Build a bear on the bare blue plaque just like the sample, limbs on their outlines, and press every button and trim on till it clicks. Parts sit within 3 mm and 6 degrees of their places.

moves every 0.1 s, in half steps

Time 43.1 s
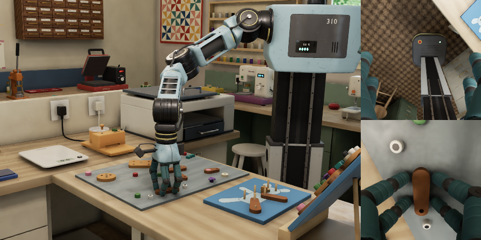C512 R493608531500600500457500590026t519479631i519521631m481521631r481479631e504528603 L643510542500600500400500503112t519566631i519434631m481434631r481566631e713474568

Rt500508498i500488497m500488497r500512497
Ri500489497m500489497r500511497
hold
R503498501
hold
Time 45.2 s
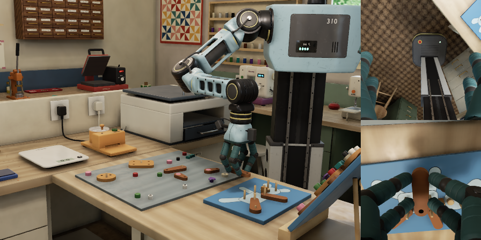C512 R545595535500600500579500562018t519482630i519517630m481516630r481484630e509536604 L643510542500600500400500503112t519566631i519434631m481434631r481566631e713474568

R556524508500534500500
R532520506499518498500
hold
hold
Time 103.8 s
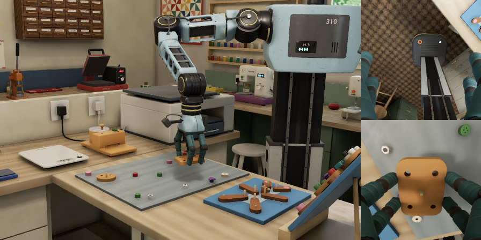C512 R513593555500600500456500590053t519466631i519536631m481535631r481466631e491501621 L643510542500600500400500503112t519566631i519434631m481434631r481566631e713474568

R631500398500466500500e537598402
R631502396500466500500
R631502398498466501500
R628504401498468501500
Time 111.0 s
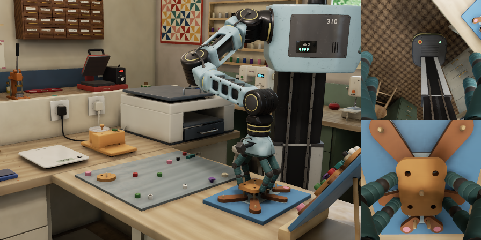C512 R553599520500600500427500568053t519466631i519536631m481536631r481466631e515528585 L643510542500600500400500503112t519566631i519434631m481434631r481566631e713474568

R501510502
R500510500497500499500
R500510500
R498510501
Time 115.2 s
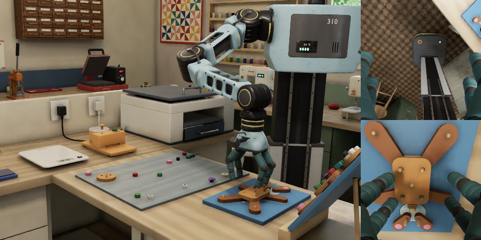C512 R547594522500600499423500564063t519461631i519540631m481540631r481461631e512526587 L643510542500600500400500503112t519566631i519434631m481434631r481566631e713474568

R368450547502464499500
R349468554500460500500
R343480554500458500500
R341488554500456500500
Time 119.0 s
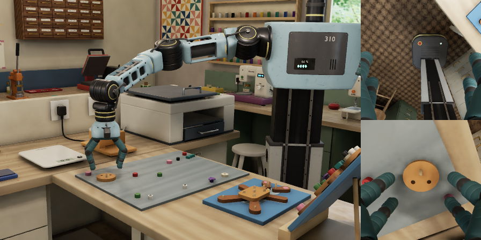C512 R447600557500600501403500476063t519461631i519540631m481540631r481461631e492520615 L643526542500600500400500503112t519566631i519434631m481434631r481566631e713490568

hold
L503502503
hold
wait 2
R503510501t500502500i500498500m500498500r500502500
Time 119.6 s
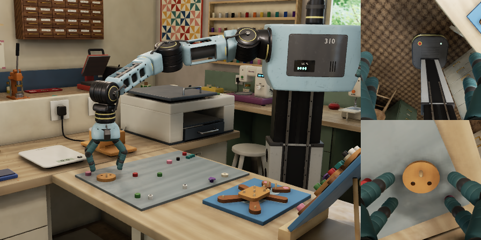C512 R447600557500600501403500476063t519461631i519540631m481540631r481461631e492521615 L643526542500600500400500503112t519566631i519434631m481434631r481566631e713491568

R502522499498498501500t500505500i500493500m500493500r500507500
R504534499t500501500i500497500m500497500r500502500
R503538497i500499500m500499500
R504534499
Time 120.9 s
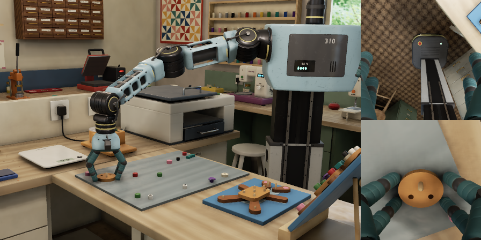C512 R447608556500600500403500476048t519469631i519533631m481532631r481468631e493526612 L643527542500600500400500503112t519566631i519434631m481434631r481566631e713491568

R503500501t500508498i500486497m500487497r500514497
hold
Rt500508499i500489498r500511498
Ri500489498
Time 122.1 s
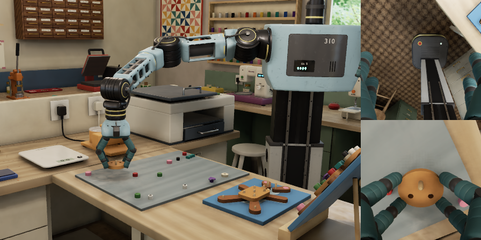C512 R457596554499600500401499484043t519470631i519529631m481527630r481473630e491518619 L643526542500600500400500503112t519566631i519434631m481434631r481566631e713491568

R654464479499536498500
R662478478499538498500
R666488477499540498500
R668492476499540498500
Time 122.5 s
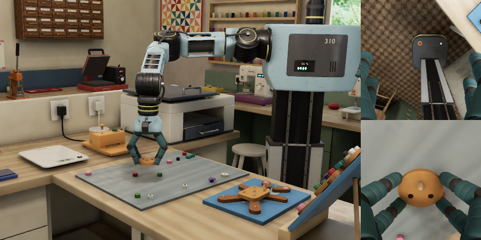C512 R482593550499600500400499504043t519470631i519529631m481527630r481473630e490513623 L643527542500600500400500503112t519566631i519434631m481434631r481566631e713491568

R668494476499540498500
R668496476499540498500
R668498476501540497500
R668500476499540498500
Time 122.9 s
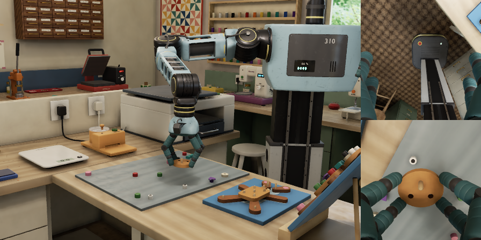C512 R508592546499600500403499526043t519470631i519529631m481527630r481473630e491517619 L643527542500600500400500503112t519566631i519434631m481434631r481566631e713491568

R665500475499540498500
R665500475499540498500e527558427
R665500475499540498500
R666502477500540500500
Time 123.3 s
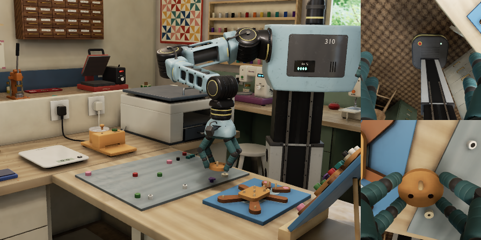C512 R534593541500600500411500546043t519470631i519529631m481527630r481473630e494526608 L643527542500600500400500503112t519566631i519434631m481434631r481566631e713491568

R662504478500540500500
R654508479500538500500
R638512481499532498500
R615516484497526499500
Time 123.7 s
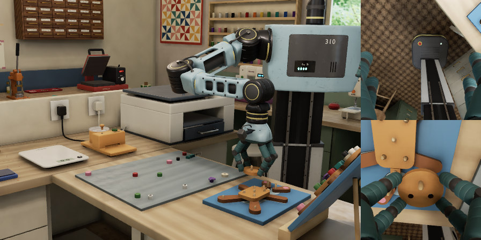C512 R557595537500600500422500563043t519470631i519529631m481527630r481473630e504536594 L643527542500600500400500503112t519566631i519434631m481434631r481566631e713491568

R586520491
R559520494500510500500
R534514499
hold
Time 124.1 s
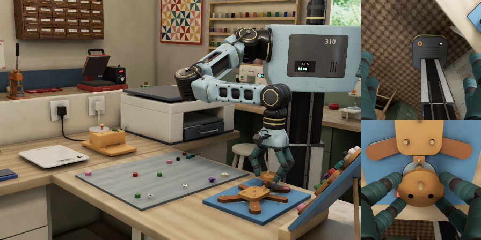C512 R567597536500600501426499567043t519470631i519529631m481527630r481473630e511541588 L643527542500600500400500503112t519566631i519434631m481434631r481566631e713491568

R506502500497502499500
hold
hold
R499498503500500500500
hold
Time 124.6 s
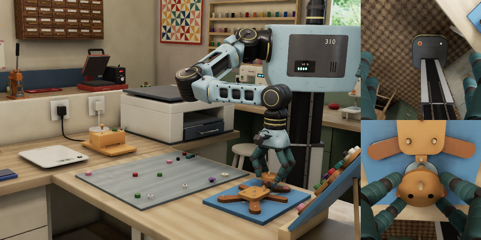C512 R567598535500600500427500568043t519470631i519529631m481527630r481473630e511541588 L643527542500600500400500503112t519566631i519434631m481434631r481566631e713491568

R499502503
R499506503
R499508503
R501510502
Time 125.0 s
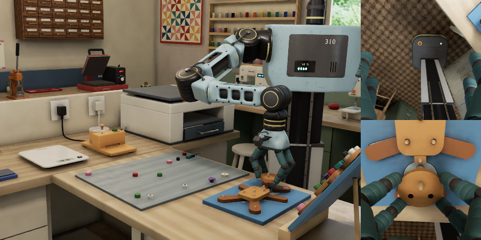C512 R567599535500600500426500568043t519470631i519529631m481527630r481473630e511541588 L643527542500600500400500503112t519566631i519434631m481434631r481566631e713491568

R501510502
R501510502
R501510502
R501512502
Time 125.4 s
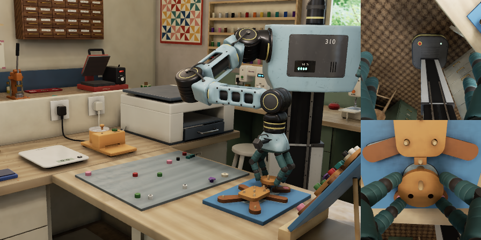C512 R567601535500600500426500568043t519470631i519529631m481527630r481473630e511542588 L643527542500600500400500503112t519566631i519434631m481434631r481566631e713491568

R501512502
R501512502
R501512502
R501512502
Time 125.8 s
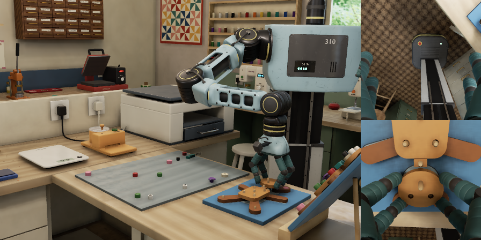C512 R567603535500600500427500568043t519470631i519529631m481527630r481473630e512543588 L643527542500600500400500503112t519566631i519434631m481434631r481566631e713491568

R501512502
R499512503
hold
hold
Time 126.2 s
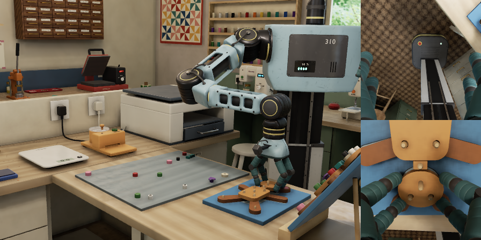C512 R567604535500600500426500568043t519471631i519529631m481527630r481473630e512543588 L643527542500600500400500503112t519566631i519434631m481434631r481566631e713491568

R501502502
R501500502
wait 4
R499500503
hold
R499502503
hold
hold
Rt500504499i500494499m500496499r500505499
Rt500501500i500501500m500501500r500501500
Rt500498500i500502500m500502500r500498500
Rt500496500i500504500m500504500r500496500
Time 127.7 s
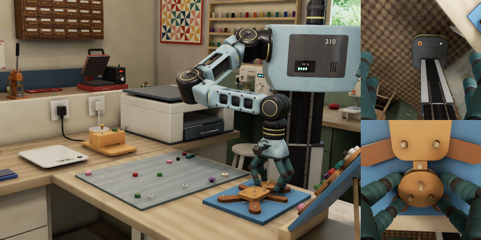C512 R567605535500600500426500568046t519469631i519531631m481529630r481471630e512543588 L643527542500600500400500503112t519566631i519434631m481434631r481566631e713491568

Rt500496500r500496500
Rm500503500
Rt500499500m500503500
Rr500498500
R501494502m500503500r500497500
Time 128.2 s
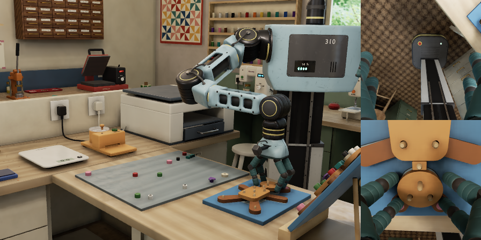C512 R567605535500600500426500568051t519466631i519534631m481532630r481469630e512543589 L643527542500600500400500503112t519566631i519434631m481434631r481566631e713491568

R501480502
R500474500r500497501
R501478502m500501501
R501488502m500501501
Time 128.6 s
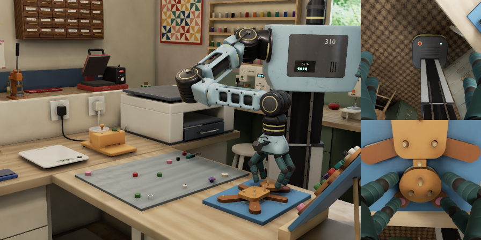C512 R567602535500600500426500568052t519466631i519534631m481534630r481466631e511542588 L643527542500600500400500503112t519566631i519434631m481434631r481566631e713491568

Ri500501500
hold
hold
R493480509500502500500t500506500i500494500m500494500r500506500
R480464520500508500500t500503500i500498500m500498500r500503500
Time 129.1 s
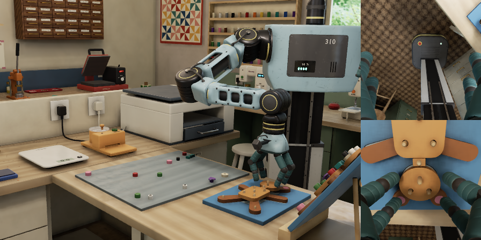C512 R566600536500600500427500568048t519468631i519532631m481532631r481467631e511542588 L643527542500600500400500503112t519566631i519434631m481434631r481566631e713491568

R452454545500518500500t500504500i500493500m500493499r500507499
R425456569500530500500t500504500i500496500m500496500r500504500
R399466593501542502500i500496500m500495500r500505500
R383476607503548501500t500504500i500496500m500496500r500504500
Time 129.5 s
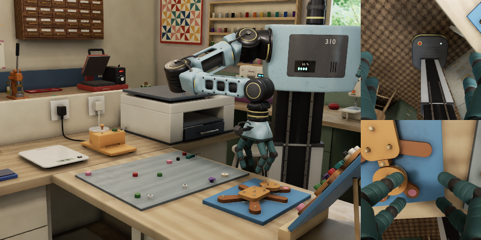C512 R555594546500600499439501579039t519473631i519528631m481527631r481472631e502536598 L643527542500600500400500503112t519566631i519434631m481434631r481566631e713491568

R374486617503552501500t500504500i500496500m500496500r500505500
R371492620503554501500t500504500i500496500m500496500r500504500
R371494620502556499500t500502500
R371496620502556499500t500505499i500492498m500492498r500508498
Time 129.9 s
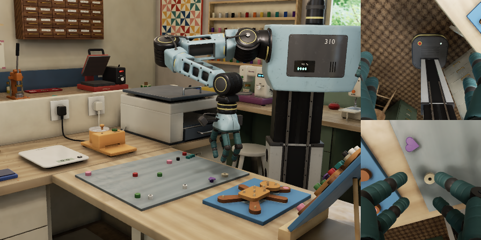C512 R534593565500600500465500593031t519477631i519524631m481523631r481477631e491517620 L643527542500600500400500503112t519566631i519434631m481434631r481566631e713491568

R371498620502556499500t500501500i500498500m500498500r500502500
R371500620501556502500t500504500i500494499m500494499r500506499e529358611
R372504618501556502500t500499501i500502501m500502501r500497501
R376510612501552502500
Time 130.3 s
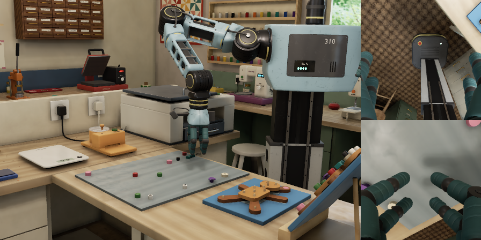C512 R514593584500600500494500600025t519479631i519520630m481520630r481480630e494493639 L643527542500600500400500503112t519566631i519434631m481434631r481566631e713491568

R391518600501546502500
R409526583501536502500
R435532561501524502500
R457532541501514502500
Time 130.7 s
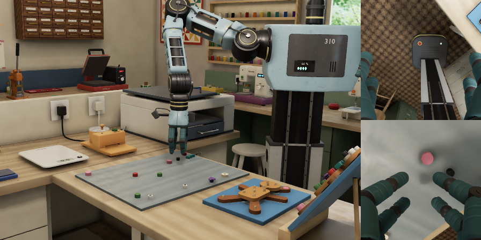C512 R500598596500600500514500599028t519478631i519522631m481522631r481477631e498484646 L643527542500600500400500503112t519566631i519434631m481434631r481566631e713491568

R477524525
hold
hold
R501500502500500500500
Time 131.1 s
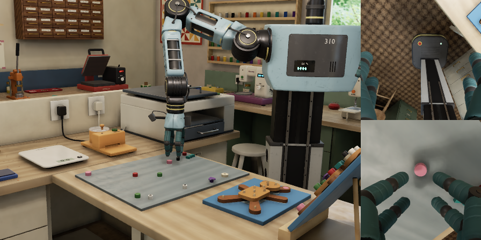C512 R498600598499600500515500599028t519478631i519522631m481522631r481477631e498485645 L643527542500600500400500503112t519566631i519434631m481434631r481566631e713491568

R503498501
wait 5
R503498501
hold
hold
R504508501
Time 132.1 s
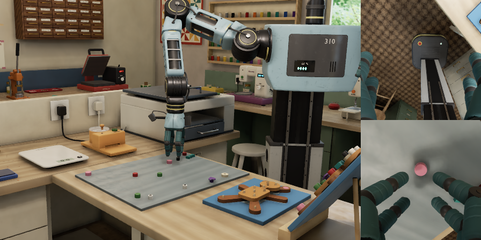C512 R498600598500600500516500599028t519478631i519522631m481522631r481477631e498485645 L643527542500600500400500503112t519566631i519434631m481434631r481566631e713491568

R505520502500502500500
R505532502
R503536503
R503532501
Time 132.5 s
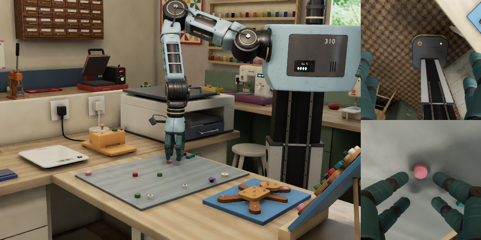C512 R499604598500600500516500599028t519478631i519522631m481522631r481477631e496487643 L643527542500600500400500503112t519566631i519434631m481434631r481566631e713491568

R503524501
R503514501
hold
R503502503
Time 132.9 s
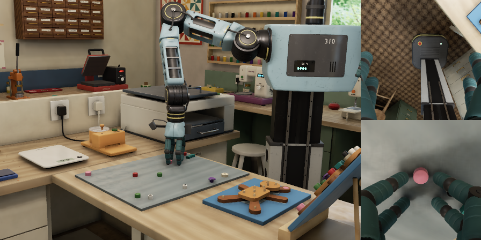C512 R499608598500600500516500599028t519478631i519522631m481522631r481477631e495490642 L643527542500600500400500503112t519566631i519434631m481434631r481566631e713491568

hold
hold
hold
Rt500505500i500496500m500496500r500505500
hold
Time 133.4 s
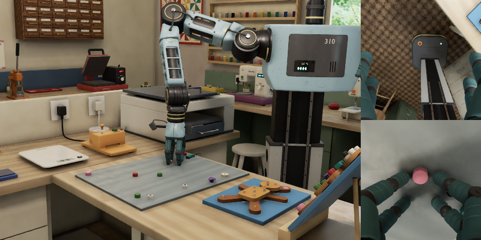C512 R499608598500600500516500599025t519480631i519521631m481520631r481479631e495490642 L643527542500600500400500503112t519566631i519434631m481434631r481566631e713491568

Rt500505500i500496500m500496500
Rt500505500i500496500m500496500r500505500
Rt500505500i500496500m500496500r500505500
Rt500505500i500496500m500496500
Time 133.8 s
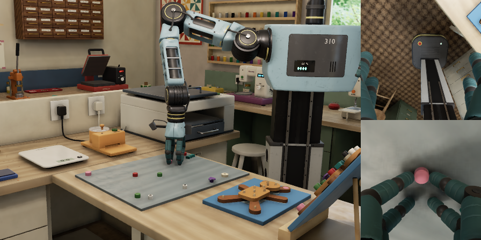C512 R499608598500600500516500599016t519485632i519517631m481516631r481485631e495490642 L643527542500600500400500503112t519566631i519434631m481434631r481566631e713491568

Rt499500500i500501500m500496500r500505500
R501500502m500496500r500505500
Rm500496500r500505500
Rt500500499m500496500r500505500
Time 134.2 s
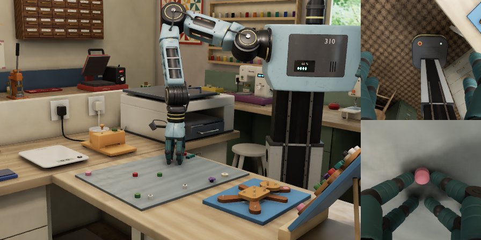C512 R499608598500600500516500599018t518485631i519519631m481511631r481490631e495490642 L643527542500600500400500503112t519566631i519434631m481434631r481566631e713491568

Rm500496500r500505500
Rm500496500r500505500
R503498501m500498500
Rt500503499i500494498m500497498r500504498
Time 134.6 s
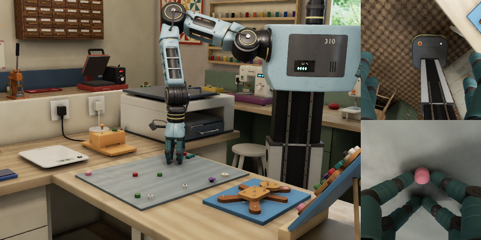C512 R499608598500600500516500599018t518485631i519519631m481508631r481494631e495490642 L643527542500600500400500503112t519566631i519434631m481434631r481566631e713491568

Rt500507498i500489497m500492496r500508496
Rt500508497i500488496m500490495r500510494
Rt500506498i500491497m500492497r500507496
Ri500491497m500492497r500507496
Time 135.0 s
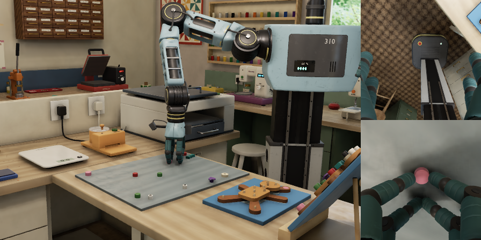C512 R499608598500600500516500599014t518486630i519517631m481507630r481495630e495490642 L643527542500600500400500503112t519566631i519434631m481434631r481566631e713491568

hold
Rt500506498r500508496
Ri500490496m500492496
hold
Rr500509496
Rm500491496
hold
R503496501
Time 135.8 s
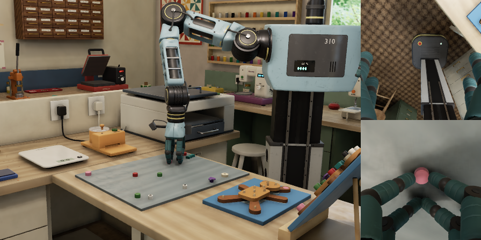C512 R499608598500600500516500599014t518486630i519516630m481507630r481495630e495490642 L643527542500600500400500503112t519566631i519434631m481434631r481566631e713491568

R503478501
R506456494
R521434469
R539424437500502500500
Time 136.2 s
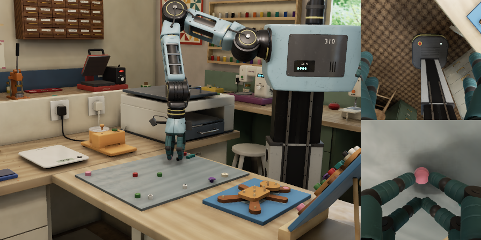C512 R499603597500600500516500599014t518486630i519516630m481507630r481495630e497487643 L643527542500600500400500503112t519566631i519434631m481434631r481566631e713491568

R559434405
R573450378
R582468360500502500500
R586480353
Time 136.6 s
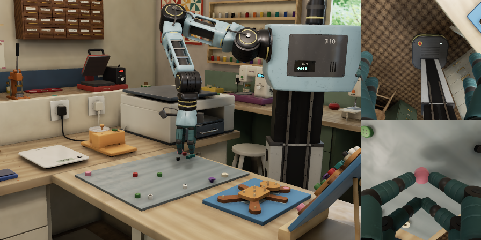C512 R509594579500600501517499599014t518486630i519516630m481507630r481495630e493493638 L643527542500600500400500503112t519566631i519434631m481434631r481566631e713491568

R589488351497504499500
R589494351497504499500
R591496351
R591498351498504501500e535638365
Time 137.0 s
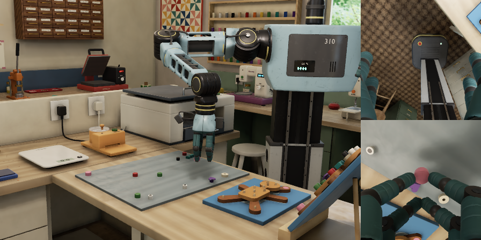C512 R522593555500600501519499598014t518486630i519516630m481507630r481495630e490515621 L643527542500600500400500503112t519566631i519434631m481434631r481566631e713491568

R592500353498504501500
R591500351498504501500
R592502353
R592502353498502501500
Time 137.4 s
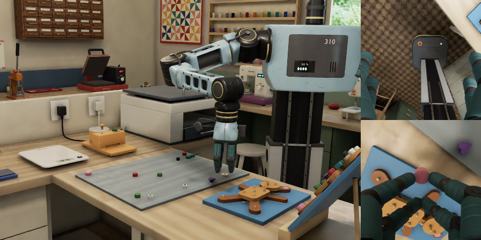C512 R536593531501600501521499598014t518486630i519516630m481507630r481495630e500533599 L643527542500600500400500503112t519566631i519434631m481434631r481566631e713491568

R591506355496502501500
R586510359
R577516375497502503500
R564520394497502503500
